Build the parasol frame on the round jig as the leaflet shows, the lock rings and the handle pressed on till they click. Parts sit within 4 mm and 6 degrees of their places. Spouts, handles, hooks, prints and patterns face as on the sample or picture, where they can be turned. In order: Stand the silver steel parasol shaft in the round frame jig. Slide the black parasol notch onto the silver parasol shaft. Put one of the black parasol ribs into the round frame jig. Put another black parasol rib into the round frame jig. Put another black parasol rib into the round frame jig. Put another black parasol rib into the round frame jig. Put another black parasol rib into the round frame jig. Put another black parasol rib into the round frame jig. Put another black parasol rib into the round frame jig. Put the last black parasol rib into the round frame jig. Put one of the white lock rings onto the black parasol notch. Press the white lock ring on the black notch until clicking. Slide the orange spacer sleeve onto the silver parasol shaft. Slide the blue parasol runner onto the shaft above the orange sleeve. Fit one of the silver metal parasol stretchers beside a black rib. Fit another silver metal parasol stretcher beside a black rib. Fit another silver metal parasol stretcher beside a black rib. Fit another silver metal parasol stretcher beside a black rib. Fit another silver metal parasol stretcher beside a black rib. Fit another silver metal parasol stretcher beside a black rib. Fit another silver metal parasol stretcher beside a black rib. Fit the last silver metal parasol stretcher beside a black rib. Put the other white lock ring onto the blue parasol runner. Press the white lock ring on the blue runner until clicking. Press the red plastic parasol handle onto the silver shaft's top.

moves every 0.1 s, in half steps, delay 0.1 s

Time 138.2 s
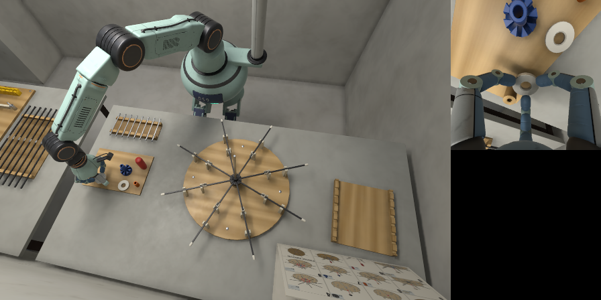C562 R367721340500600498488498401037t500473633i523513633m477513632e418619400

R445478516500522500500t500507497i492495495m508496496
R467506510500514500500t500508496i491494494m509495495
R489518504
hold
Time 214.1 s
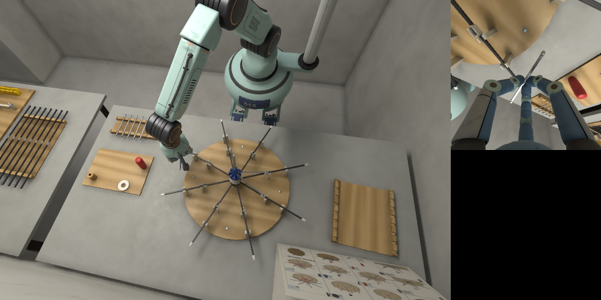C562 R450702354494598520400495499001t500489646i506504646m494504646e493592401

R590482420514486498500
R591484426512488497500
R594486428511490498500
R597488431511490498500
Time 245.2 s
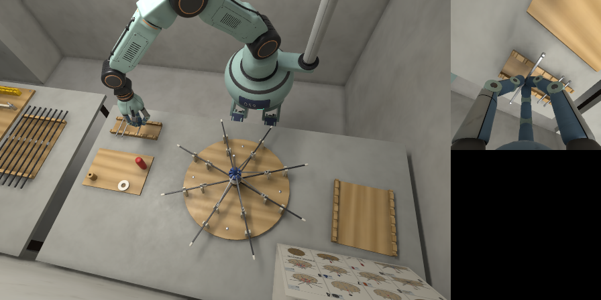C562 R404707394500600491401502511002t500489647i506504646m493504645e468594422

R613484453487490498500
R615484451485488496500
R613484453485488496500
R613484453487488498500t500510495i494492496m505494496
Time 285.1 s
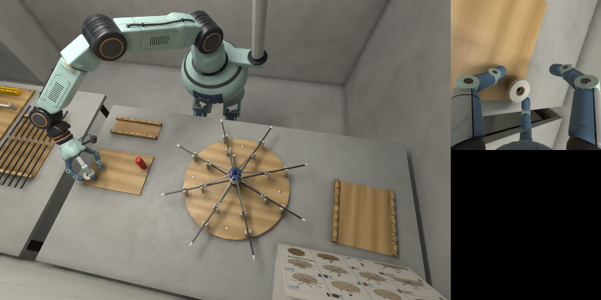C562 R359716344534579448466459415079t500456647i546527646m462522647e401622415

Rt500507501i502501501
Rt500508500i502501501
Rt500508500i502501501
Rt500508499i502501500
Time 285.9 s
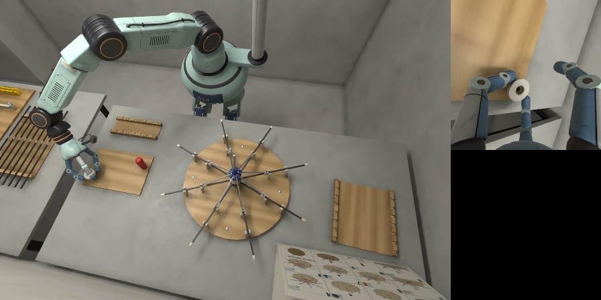C562 R359716344534579448466459415070t500473648i552530647m464521647e401622415

R500496500t500506499
R502472501i502501501
R508448499500498500500t500506499i502501500m500499499
R538432499500496500500t500507499i503502500m501498499
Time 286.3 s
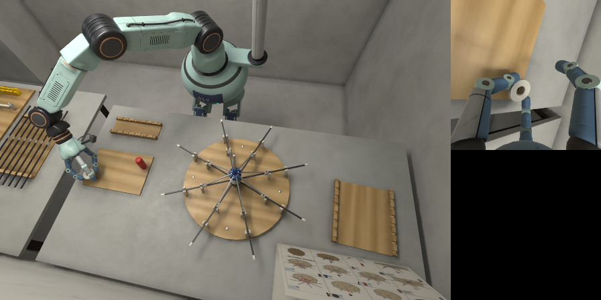C562 R359714344534579448466459415068t500479647i554531648m464521647e402621415

R572428497502492501500
R600434493502488501500i503501500m504496499
R616446492502486501500t500501499i502501500m506495499
R620454493502486501500t500498499i502501500m506494499
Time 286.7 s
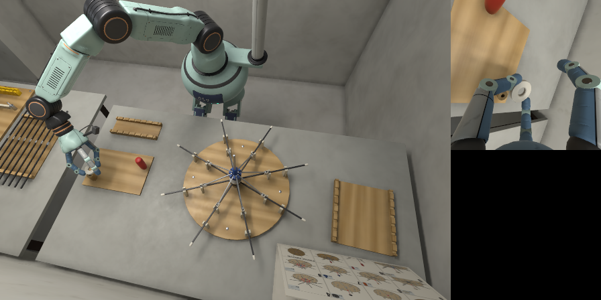C562 R373699343535579450471459414069t500484647i557533648m462522647e413606416

R619456495501486498500
R622458495501486498500
R623458493502486501500
R620458493502486501500
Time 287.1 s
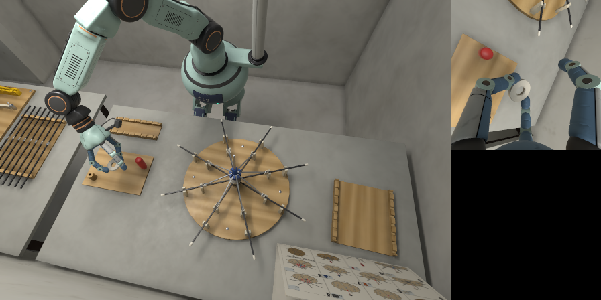C562 R400690342539580454479459411071t500480647i559534648m463520646e429592418

R620458493501488498500
R622456495501488498500
R622456495501486498500
R620458493500486497500
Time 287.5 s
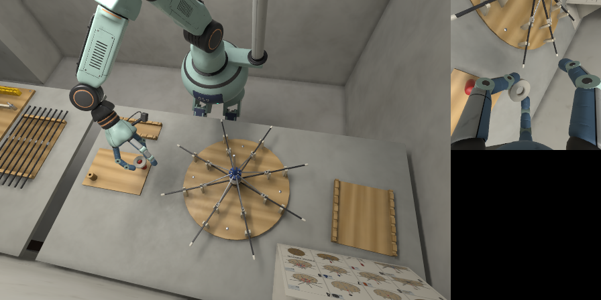C562 R426680340543580459488460409071t500480647i559534648m464520646e444582423

R622458492500486497500
R620458493500486500500
R622458495500486500500
R620458493500486497500
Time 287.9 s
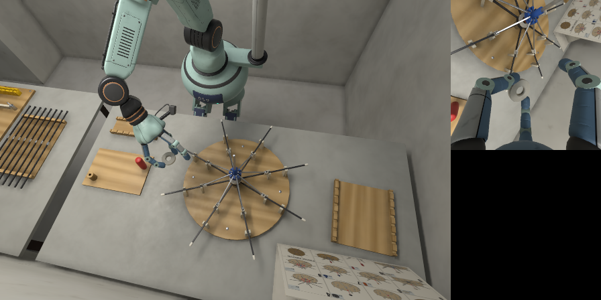C562 R453671339547580463497460408071t500480647i559534648m464520646e456576429

R622456492500486497500
R622456492500488497500
R620460493500488497500
R612466494498488496500
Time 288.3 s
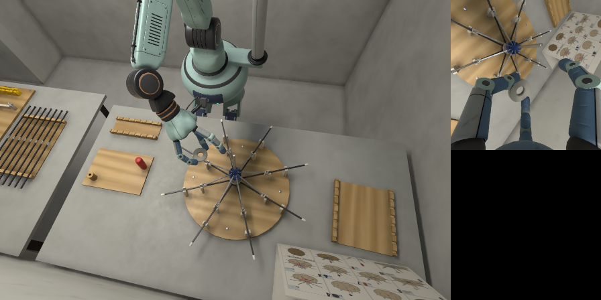C562 R480662337551580468506460409071t500480647i559534648m464520646e462573434

R599478495497488498500
R564502495498492499500
R530524497
R510522497
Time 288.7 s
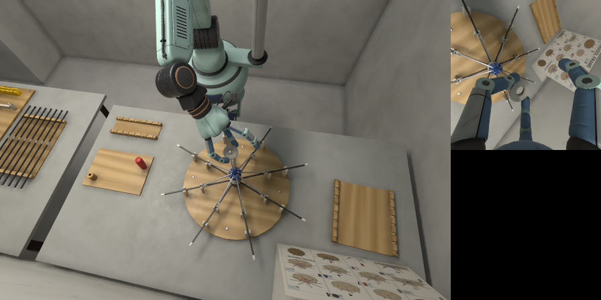C562 R500658336554579471512459410071t500480647i559534648m464520646e466573434

R503508500
hold
hold
hold
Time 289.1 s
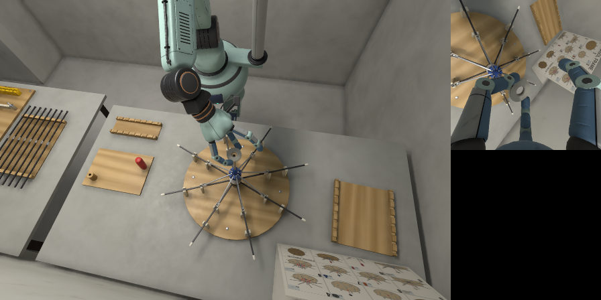C562 R502660336554579471512459410071t500480647i559534648m464520646e466573432

hold
R500508507496498502500
R499518512494498505500
R500528510
R502538504498500503500
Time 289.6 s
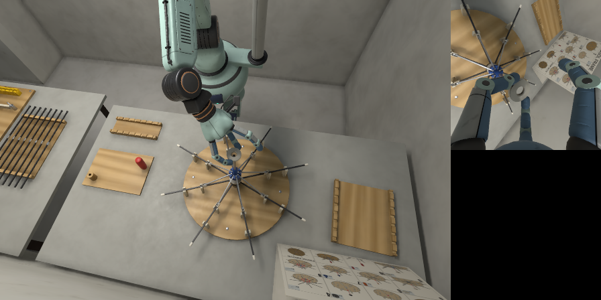C562 R502662337553579470514457411071t500480647i559534648m464520646e466573433

R502558501
R500574500
R500576500
R500570500
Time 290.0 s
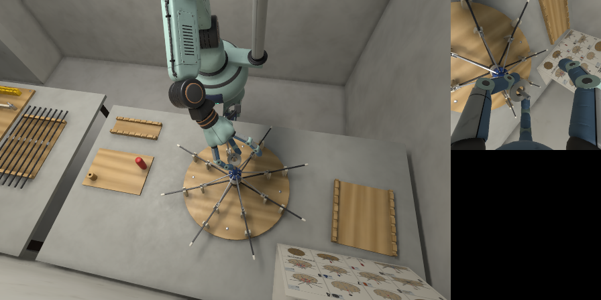C562 R502674338552580469514456411071t500480647i559534648m464520646e466575428

R500552500
R500534500
R500514500
hold
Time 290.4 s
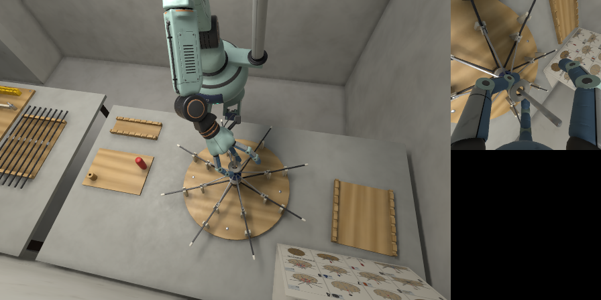C562 R502686338552580469514456411071t500480647i559534648m464520646e466578422

R500500500
hold
hold
R500504500
R500510500
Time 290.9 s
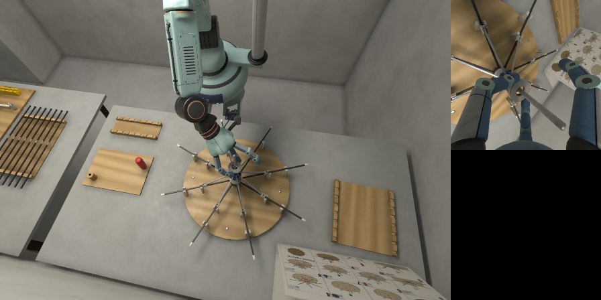C562 R502686338552580469514456411071t500480647i559534648m464520646e466578422

R500514500
R500518500502502501500
R500522500
R500524500
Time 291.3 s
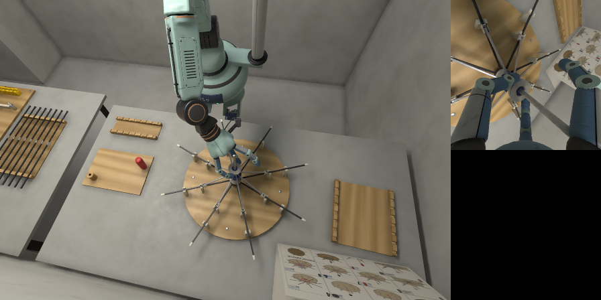C562 R502690338551580469514457411071t500480647i559534648m464520646e466579420

R500526500
R500524500
R500516500
R500510500
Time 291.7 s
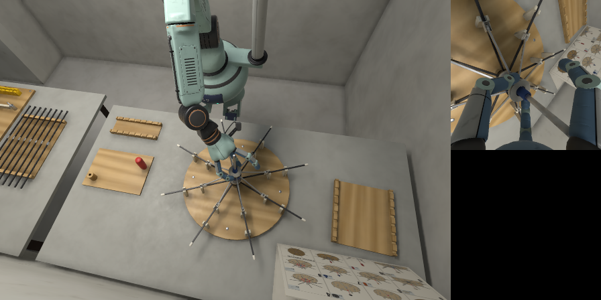C562 R502695338551580469514457411071t500480647i559534648m464520646e467582416

R500506500
hold
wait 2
Rt500496499i502501500m494504500
Rm493504501
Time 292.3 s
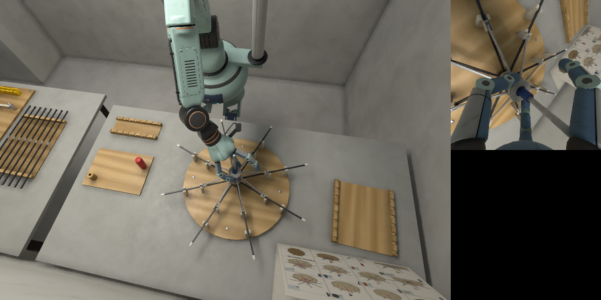C562 R502696338551580469514457411071t500480647i559534648m464520646e467582416

Rt500496499i502501500m493504501
Rt500494500i502501500m496502500
Rt500496501i502501500m500501499
Ri502502500
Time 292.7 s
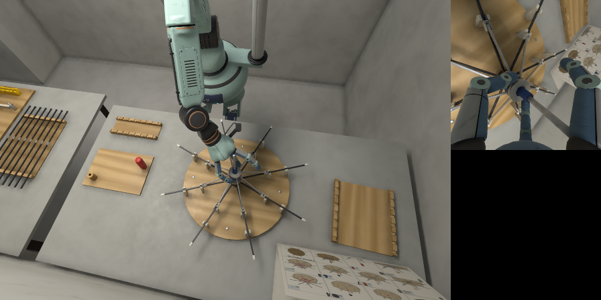C562 R502696338551580469514457411080t500475646i561535648m457524647e467582416

Ri502502500
Ri502501500
Ri503501499
Ri503501499
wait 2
R494490501498496499500i501501500
R489482502500492497500
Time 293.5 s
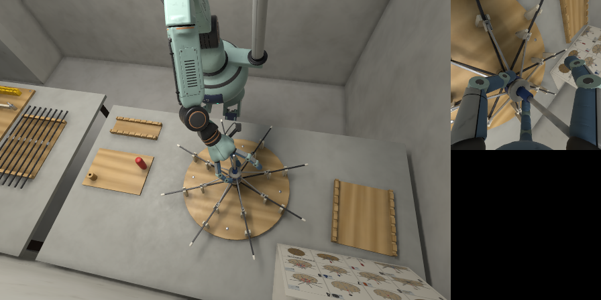C562 R502696338551580469514457411087t500472647i567538647m458524646e467582416

R486478502501492496500i501501500
R489482502501494496500i501501500
R494488501500496497500i502501500
hold
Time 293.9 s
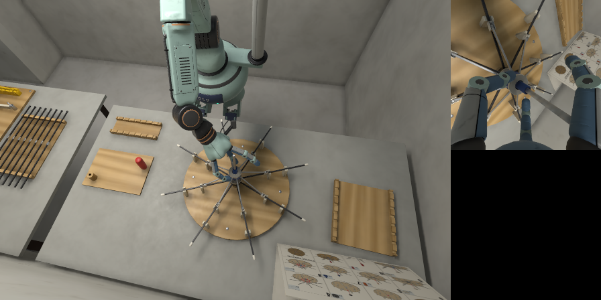C562 R499692338555579472517456412088t500472647i568540647m458524646e465581417

Ri502501499
hold
Rt500504501m505497500
hold
Rt500504501
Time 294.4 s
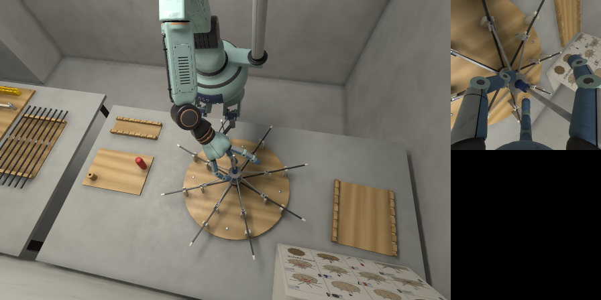C562 R499691338555578472518456412087t500474647i571541646m460523646e465581417

Rt500504501m504497500
Rt500504501m504498500
Rt500505500m504498500
Rt500506499m504498500
